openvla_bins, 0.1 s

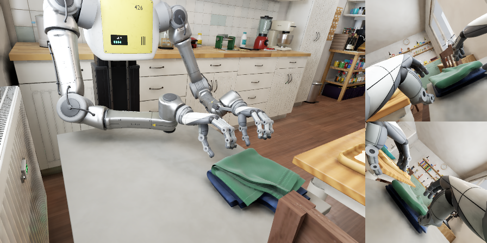R 116 81 651, 38 90 -22, 69 -43 -59, 60, tips 12 13 134, 25 88 135, 7 89 135, -11 90 131. L 243 58 732, 5 92 -39, -39 38 84, 60, tips 12 -13 134, 25 -89 136, 7 -89 135, -11 -89 131. Base. Camera 414, 7 -91 -41

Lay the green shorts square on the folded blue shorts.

127 126 127 132 130 129 156 128 125 128 128 131 128 128 131 128 128 131 128 128 126 128 132 128 129 158 127 130 128 128 125 128 128 124 128 128 125 127 128 128 128
